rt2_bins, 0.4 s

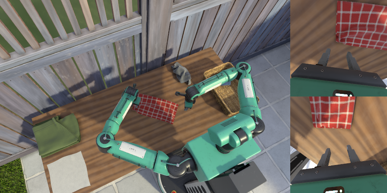R 429 -80 932, -1 3 -100, 84 -54 -2, 51. L 610 270 924, 1 0 -100, -72 -69 0, 51. Base. Camera 34 459 2326, 39 -19 -90, -43 -90 1

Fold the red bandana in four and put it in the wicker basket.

0 158 149 117 135 127 182 138 115 107 119 123 123 128 138 128 128 128
